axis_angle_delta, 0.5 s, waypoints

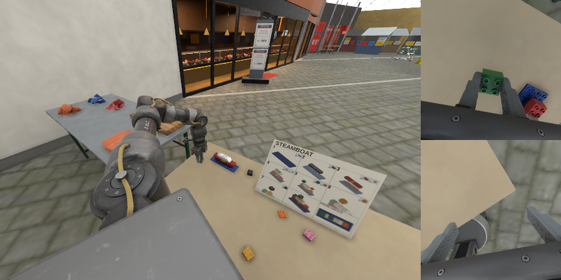R 487 -398 162, 0 0 -100, 0 -100 0, 110. L 399 642 81, 0 0 -100, 84 55 0, 31. Base. Head 56 36. Camera 98 73 694, 45 67 -59, 83 -55 0

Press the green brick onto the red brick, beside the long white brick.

right position: 0.0 0.0 0.0
left position: 11.2 0.9 2.6; rotation: 0.00 0.02 -1.00 12.7; gripper: 2.2
base: 0.0 0.0 0.0
